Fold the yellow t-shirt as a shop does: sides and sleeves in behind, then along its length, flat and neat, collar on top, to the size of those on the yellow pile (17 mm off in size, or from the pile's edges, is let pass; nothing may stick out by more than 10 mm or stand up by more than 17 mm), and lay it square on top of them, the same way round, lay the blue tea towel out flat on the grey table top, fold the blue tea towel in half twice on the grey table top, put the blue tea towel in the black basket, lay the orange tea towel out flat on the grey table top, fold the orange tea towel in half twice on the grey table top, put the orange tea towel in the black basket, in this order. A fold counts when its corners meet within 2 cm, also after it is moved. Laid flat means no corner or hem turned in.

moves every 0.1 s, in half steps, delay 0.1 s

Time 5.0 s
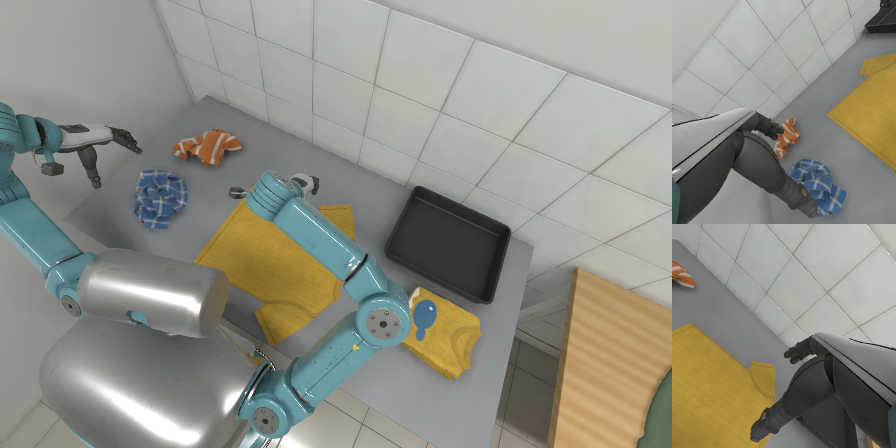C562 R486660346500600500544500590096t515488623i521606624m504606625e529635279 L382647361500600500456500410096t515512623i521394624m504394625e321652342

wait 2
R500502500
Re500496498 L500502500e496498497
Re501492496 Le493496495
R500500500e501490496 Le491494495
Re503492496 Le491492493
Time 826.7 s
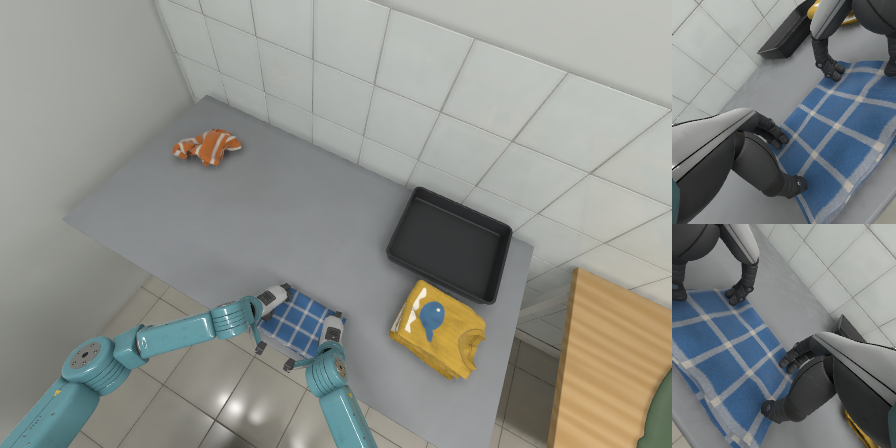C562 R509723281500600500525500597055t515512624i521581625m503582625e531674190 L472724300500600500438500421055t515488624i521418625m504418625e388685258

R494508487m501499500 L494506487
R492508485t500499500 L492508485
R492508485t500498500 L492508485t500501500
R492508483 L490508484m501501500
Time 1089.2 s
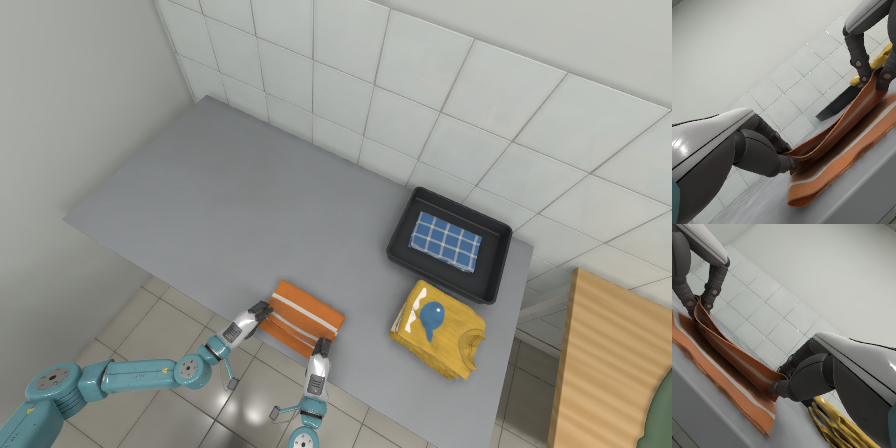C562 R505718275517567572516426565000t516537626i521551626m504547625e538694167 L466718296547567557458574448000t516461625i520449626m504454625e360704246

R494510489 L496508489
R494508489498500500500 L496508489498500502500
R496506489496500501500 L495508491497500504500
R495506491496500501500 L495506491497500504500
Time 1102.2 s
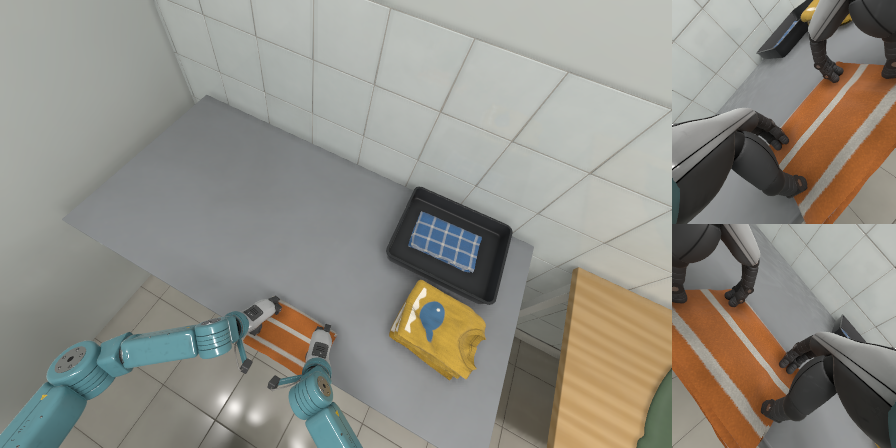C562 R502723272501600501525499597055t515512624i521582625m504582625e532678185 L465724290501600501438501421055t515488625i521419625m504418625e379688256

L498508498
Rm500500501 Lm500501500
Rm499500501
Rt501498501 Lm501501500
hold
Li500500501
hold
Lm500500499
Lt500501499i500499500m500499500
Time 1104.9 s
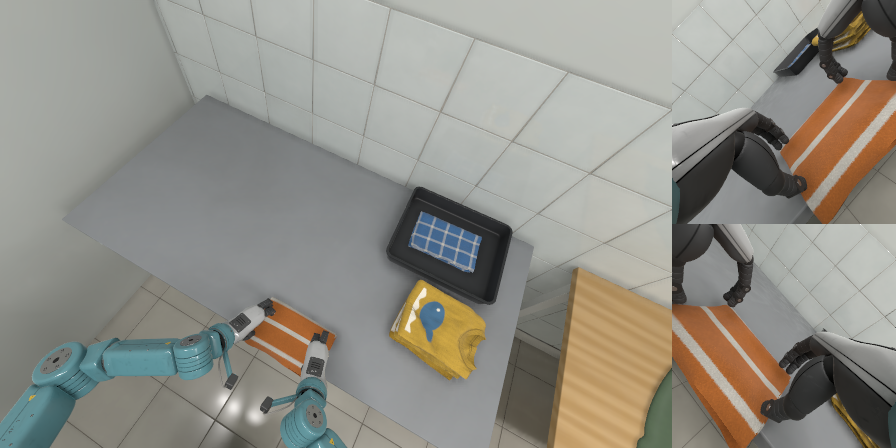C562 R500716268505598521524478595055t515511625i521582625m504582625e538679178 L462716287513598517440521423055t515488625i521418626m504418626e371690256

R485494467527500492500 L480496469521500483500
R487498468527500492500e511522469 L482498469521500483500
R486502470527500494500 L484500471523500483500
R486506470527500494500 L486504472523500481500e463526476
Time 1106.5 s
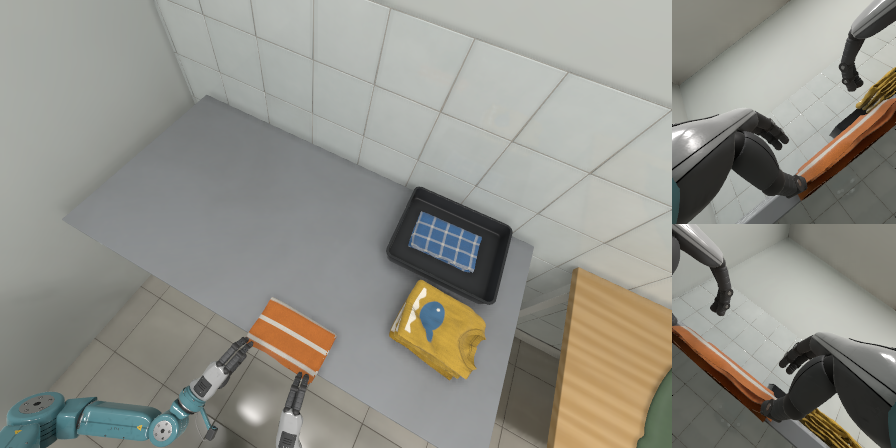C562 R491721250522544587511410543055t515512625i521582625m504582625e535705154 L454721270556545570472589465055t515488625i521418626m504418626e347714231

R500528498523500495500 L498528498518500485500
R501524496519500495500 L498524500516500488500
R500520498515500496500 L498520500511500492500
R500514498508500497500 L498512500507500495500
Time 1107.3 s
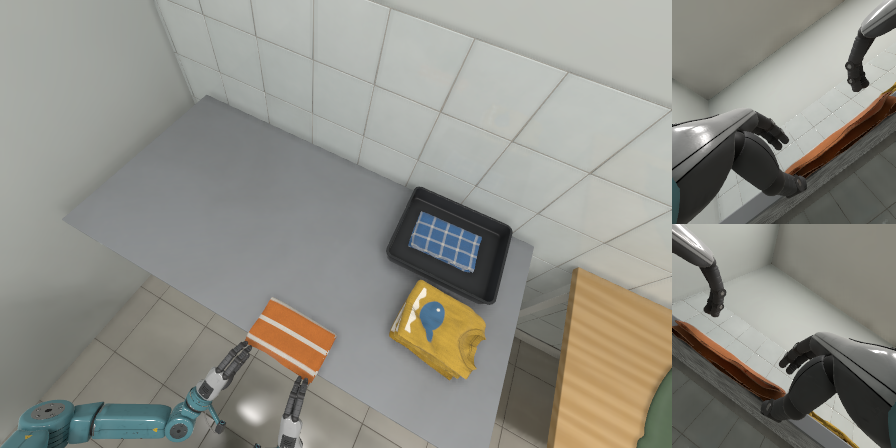C562 R491728250524526594506403525055t515512625i521582625m504582625e529711154 L453727269560527575484596479055t515488625i521418626m504418626e350718227

hold
R502502502502500500500 L502502502502498498500
R503504505506500499500 L501504504507498497500
R505508507510500498500 L503508507511500494500
R507508509515500496500 L505510509514500490500
R506508511519500495500 L504510513514500488500
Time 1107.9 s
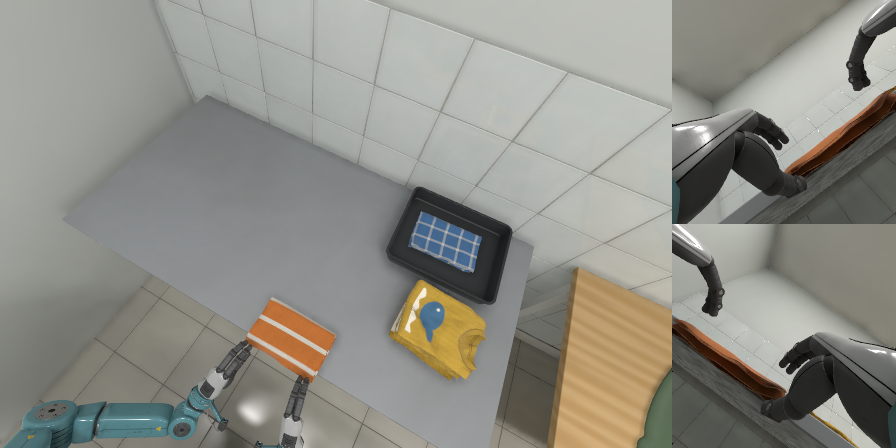C562 R492728251524522595505402521055t515512625i521582625m504582625e528712155 L454728270560522577486598483055t515488625i521418626m504418626e352718227

R508508513519500495500 L506508513516500488500
R508506513519500497500 L506506515516500488500
R508504513519500497500 L506504515514500488500
R508502515517500496500 L506502515514500488500
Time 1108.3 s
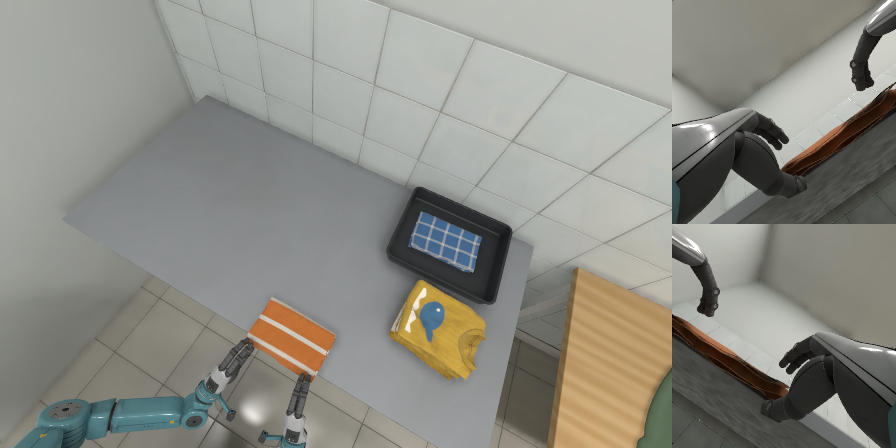C562 R494729253524508597502400507055t515512625i521582625m504582625e523714159 L455729273562507578495600494055t515488625i521418626m504418626e359720228

R508500515517500496500 L506502515514498490500
R510498518515500496500 L508500517511498492500
R510498518511500496500 L508496517509500493500
R508496513507502497500 L506494515507500495500
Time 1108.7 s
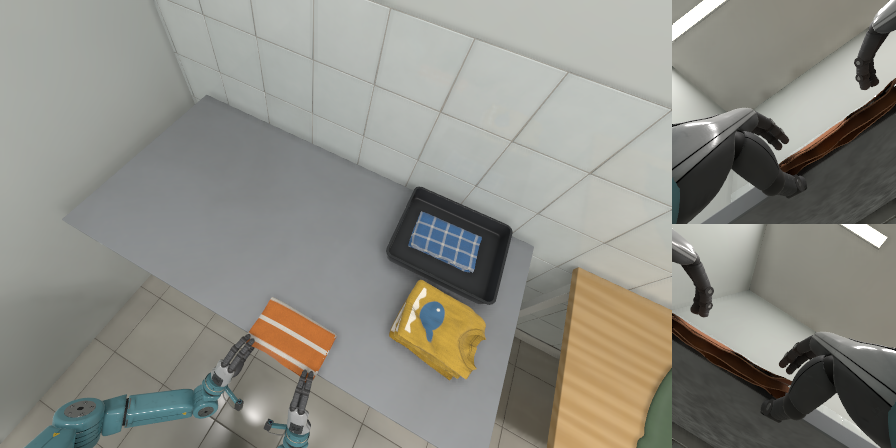C562 R495729256524496597500400496055t515512625i521582625m504582625e519715163 L456729276561496579502600503055t515488625i521418626m504418626e366721229

R505496509 L504496511
hold
hold
hold
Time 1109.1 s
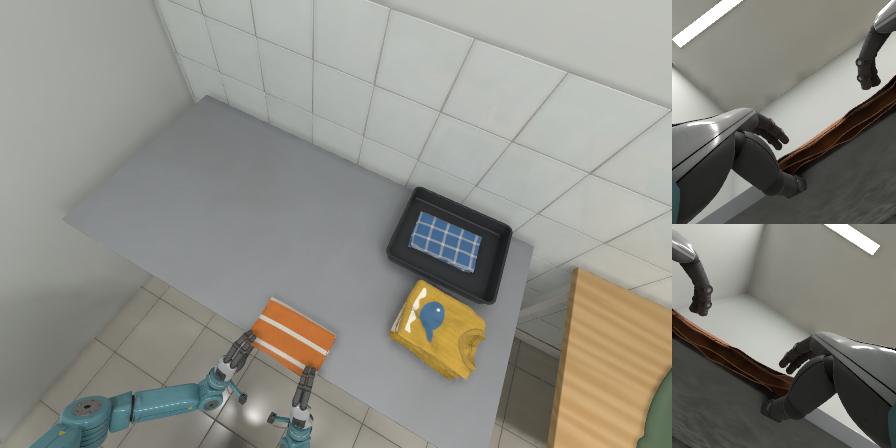C562 R497728259525492597498400492055t515512625i521582625m504582625e517715165 L457728279561491579505600507055t515488625i521418626m504418626e369720229

R500500500 L500498500
R498500500 L500498498
R498498498502498500500 L499498496
R497496495 L499498496500502500500
R497496493 L497496493
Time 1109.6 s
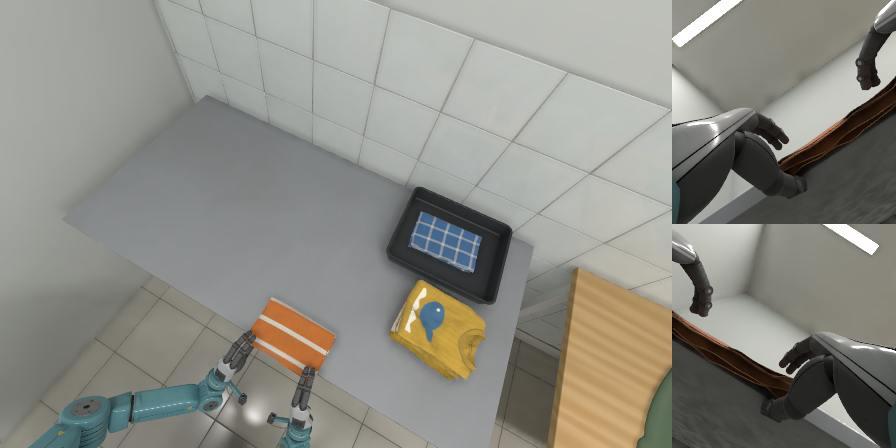C562 R496728258524491597498400491055t515511625i521582625m504582625e517715165 L457728278561491579505600507056t515489625i521418626m504418626e369720229

R495494491e508496499 L497494492
R495494491e508496499 L495494491
R497494492t500502500e507498497 L495494493t501497499m500500499
R495494491e505498497 L495494493
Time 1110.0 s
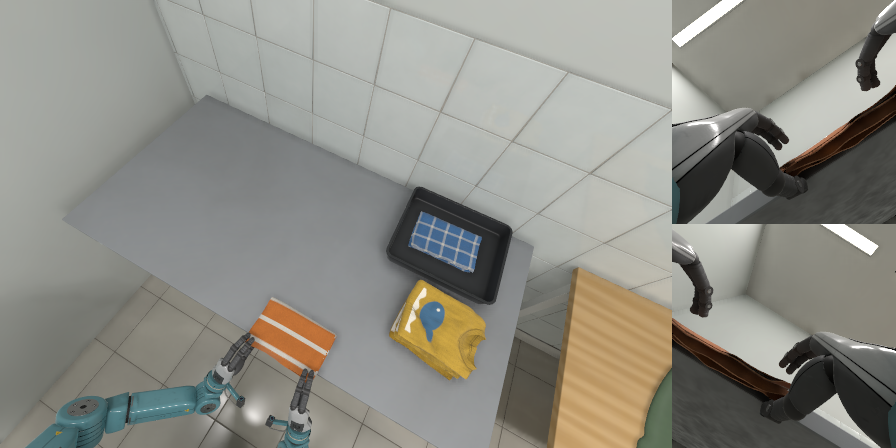C562 R496727257524491597498400491057t515510625i521582625m504582625e519715165 L456727277562491578505600507057t515489625i521418626m504418626e367720229

R495494491 L497494492
R497494493 L497496493t500501500
R497494495 L497496493498500500500
R499492496 L497494495
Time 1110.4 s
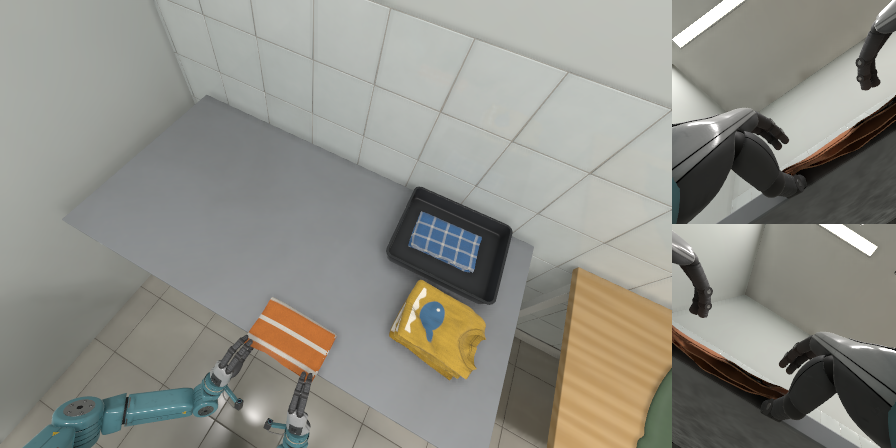C562 R495726255524491597498400491055t515512625i521582625m504582625e520714164 L456725275562491578505600507054t515487624i521418626m504418625e365720229

R499492496498500502500 L499492496
R498492498 L498492498500500502500
R498494498 L498494498498500502500
R500496500 L500496500
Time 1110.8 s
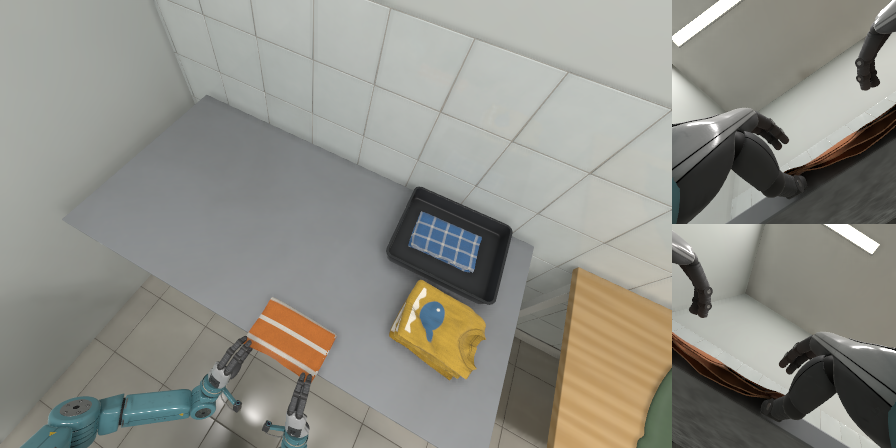C562 R494724254524492597499400492055t515512625i521582625m504582625e521714163 L455724274562493578504600506055t515488624i521418626m504418625e363720229

L502498500
R500498500 L500498500
hold
R500500500498500500500
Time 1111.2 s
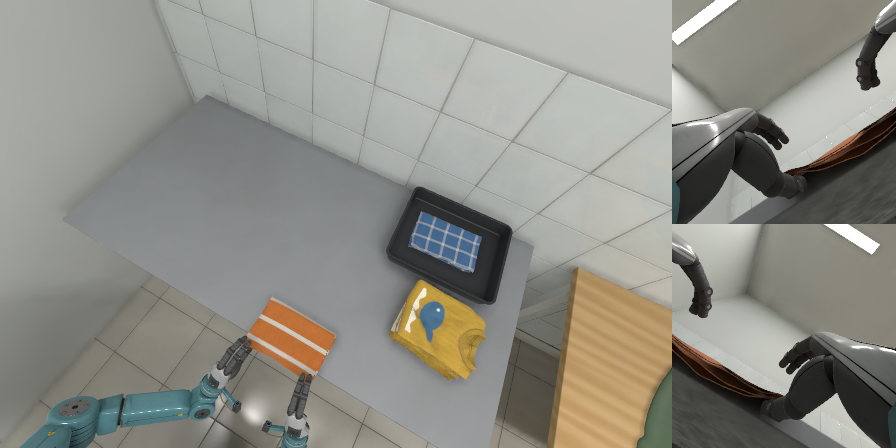C562 R494723254524492597499400492055t515512625i521582625m504582625e522714163 L455723274562493578505600505055t515488624i521418626m504418625e363720229

hold
hold
R500498502498500500500 L502498502498500502500
R502494502496500501500 L502494502495500503500
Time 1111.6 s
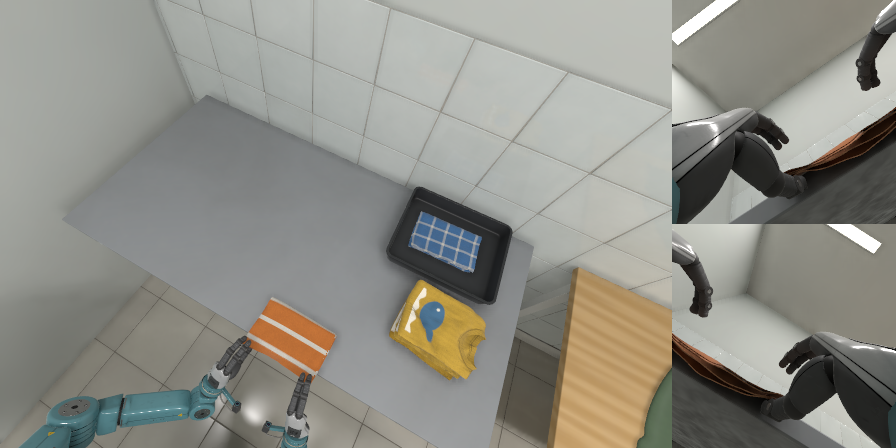C562 R494724254524493597498400493055t515512625i521582625m504582625e522713162 L455723274562493578504600505055t515488624i521418626m504418625e363720229

R503490505492502503500 L503490505493500507500
R503488507487502504500 L503490507491500509500
R503488507485500504500 L503490507491500509500
R503488507486500502500 L503490507489500508500
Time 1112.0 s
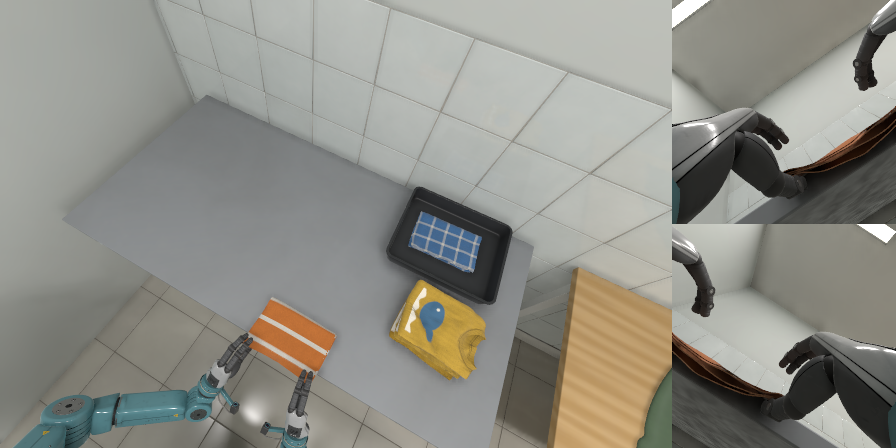C562 R495722256525501597501400501055t515512625i521582625m504582625e524712161 L456722276562501579499600499055t515488624i521418626m504418625e360719230

R503490507486500502500 L505490507486500510500
R503490508485500504500 L505490507486500510500
R503490508485500506500 L505490507488500510500
R503492508485500504500 L505490507488500510500
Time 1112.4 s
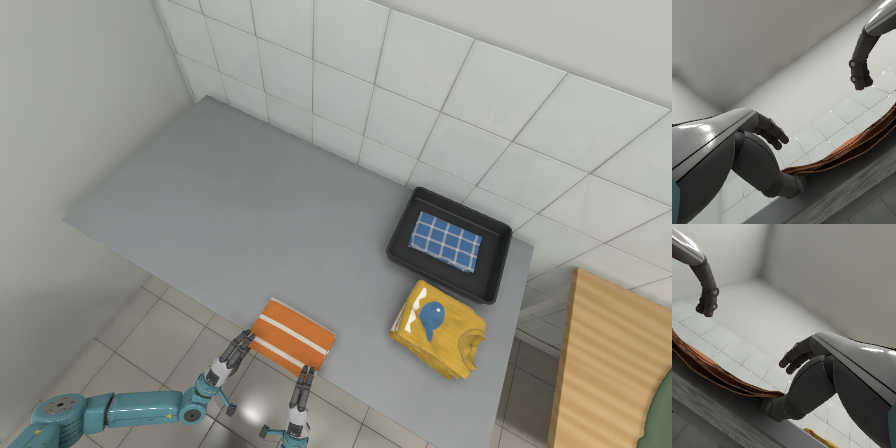C562 R495720257525511596503401510055t515512625i521582625m504582625e528710160 L457720277561512578493599491055t515488624i521418626m504418625e357717231

R501494506488500502500 L503494505491500509500
R501496504492500501500 L503496505493500505500
R502498500496500501500 L502498502
R500500500
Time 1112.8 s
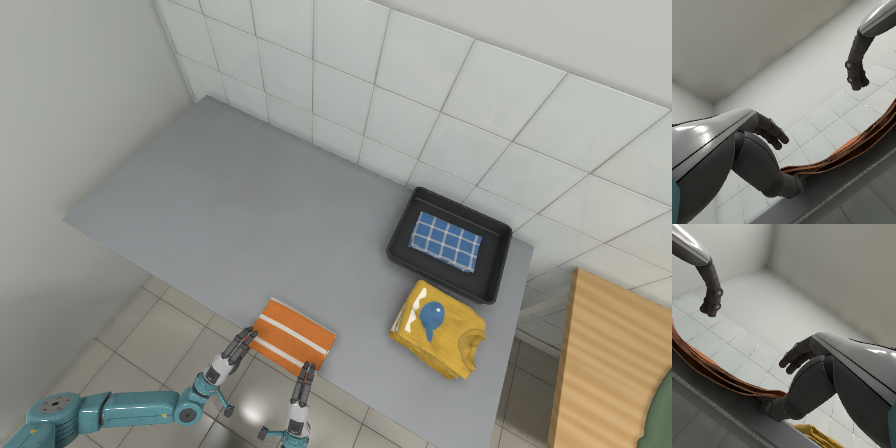C562 R496719258525520595505402520055t515512625i521582625m504582625e530708159 L458719278560521577487598484055t515488624i521418626m504418625e355717231

hold
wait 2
R500502500t500503500i500497500m500497500 L500502500t500496501i500503500m500503501
R500506498t500505500i500495500m500495500 L500506500t500495501i500505500m500505501
R500508498i500495500m500495500 L500508498t500495500i500505500m500505500
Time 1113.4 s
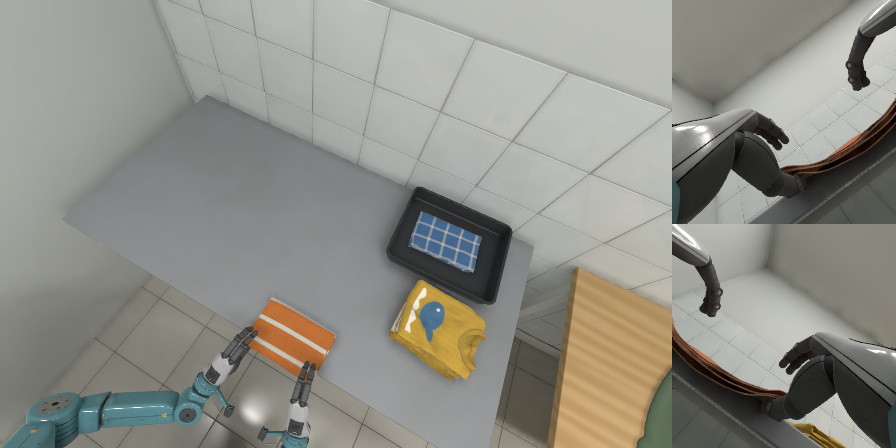C562 R496719258525521595505402520052t515513625i521580625m504580625e530708159 L458719278560521577487598484052t515487624i521419626m504419625e355717231

R498506500t500505500i500495500m500495500 L500506498t500496500i500505500m500506500
R498506500t500504500i500495500m500495500 L498506500t500496500i500505500m500506500
R500506498t500504500i500495500m500495500 L498506500t500496500i500505500m500505500
R500506498t500504500i500495500m500495500 L498506498t500496500i500506500m500506500
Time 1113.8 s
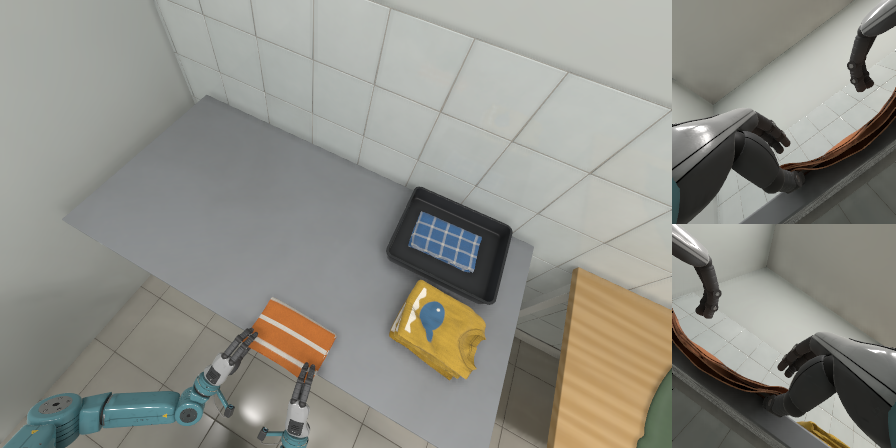C562 R496721258524521595505402520040t515519625i521574625m504574625e530709159 L457721278560521577487598484040t516482625i521426626m504427626e355717231

R500506498t500505500i500495500m500495500 L500506498t500496500i500506500m500506500
R500506500t500505500i500495500m500495500 L500506500t499496500i500506500m500506500
R500506500t500505500i500495500m500495500 L500506500t499495500i500506500m500506500
R500506498t500505500i500495500m500495500 L498506500t500495500i500506500m500506500
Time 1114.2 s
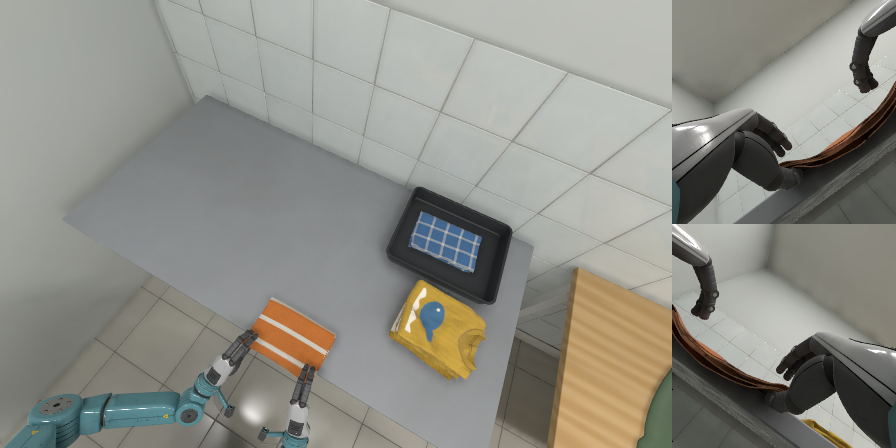C562 R496722258524521595505402520029t515524625i521568625m504568625e529709158 L457722278560521577487598484029t515477625i521433626m505434626e355717230

R500506498t500506500i500495500m500495500 L498506500t500495500i500506500m500506500
R500506500t500506500i500495500m500495500 L498506500t500494500i500506500m500506500
R500506500t500506500i500495500m500495500 L500506498t500494500i500506500m500506500
R500506500t500506500i500495500m500495500 L500506498t500495500i500506500m500506500
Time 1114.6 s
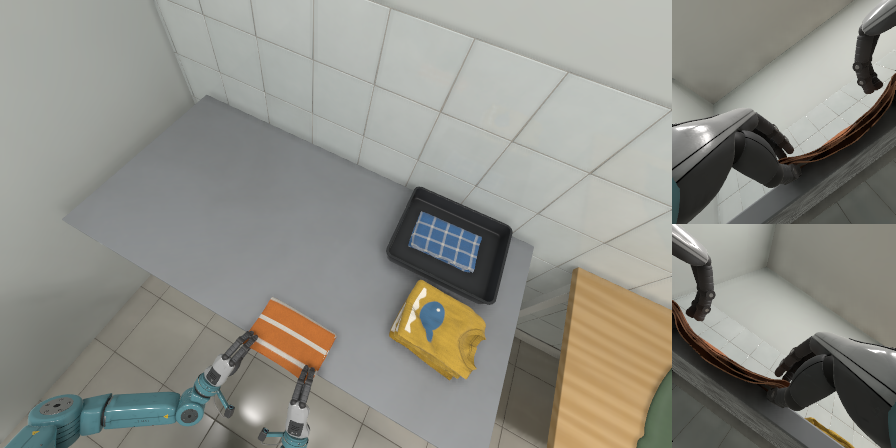C562 R495724257524521595505402520017t515529625i521562625m504562625e529710158 L457724277560521577487598484016t515471625i521440626m505441626e355717230

R500506500t500506500i500495500m500495500 L500506500t500494500i500506500m500506500
Rt500507499i500495500m500495500 Lt500494500i500506500m500506500
Rt500507499i500495500m500494500 Lt500494499i500507499m500506499
Rt500507499i500494500m500494500 L500500500t500494499i500507498m500506499
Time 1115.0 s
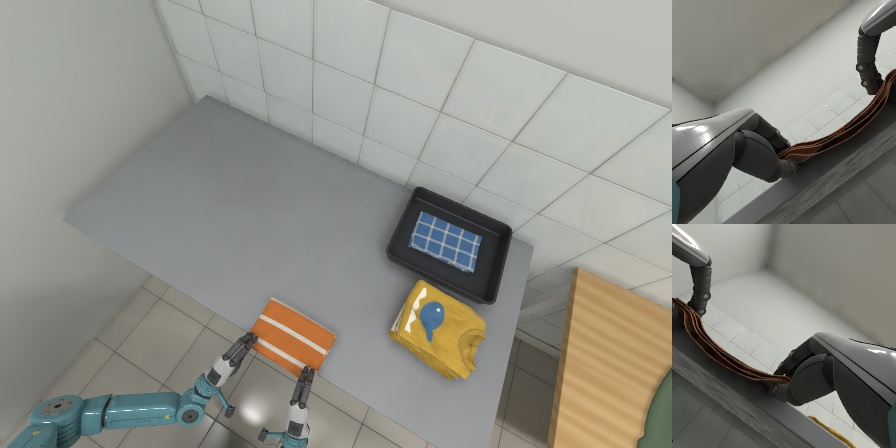C562 R495725257524521595505402520007t515534625i521557626m504556626e528710158 L457724277560521577487598484004t515465625i521446626m505447626e355718230

Ri500494500m500494500 Lt500493499m500506499
Rt499507499i500493498m500493499 Lt500493498m500503498
Rt500504499i500496499m500497499 Lt501485496i499509497m500505497
Rt500513496i499491497m500495497 Lt502478492i498514494m500508495
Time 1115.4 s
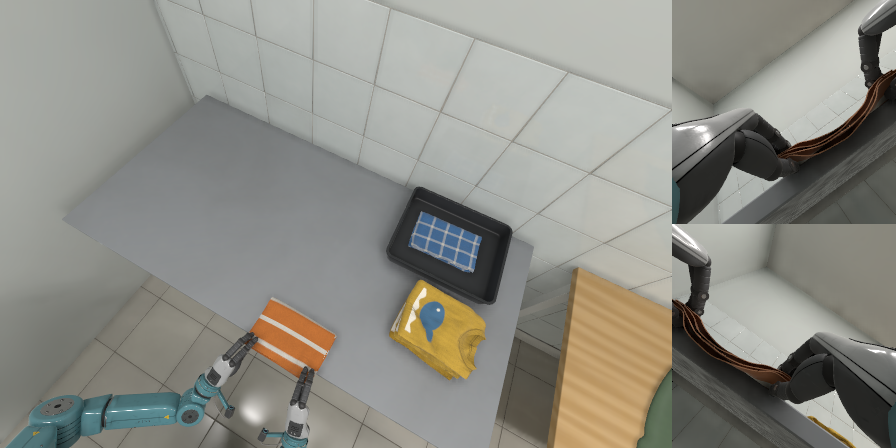C562 R495724257524521595505402520002t515536626i522553626m504551627e528710158 L457724277560521577487598484002t515465625i521448626m504449627e355718230

Rt501520493i498487495m501493496 Lt502478492i498515494
Rt502524491i498484493m501491495
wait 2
Lt503478492m502509496
hold
